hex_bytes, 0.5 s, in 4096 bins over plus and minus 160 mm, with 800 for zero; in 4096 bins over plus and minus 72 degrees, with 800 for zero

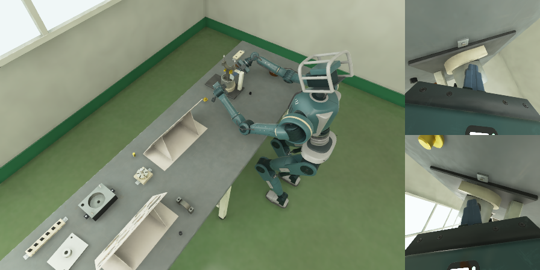R 221 1342 1534, -74 57 -36, 67 54 -51, 0. L 128 1343 1409, 15 57 81, -67 -54 51, 0. Base. Camera 1409, -1 81 59, 100 1 0

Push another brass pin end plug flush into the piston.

7867FC8A3800800800FDC77E8018A3800800800FDC800800800
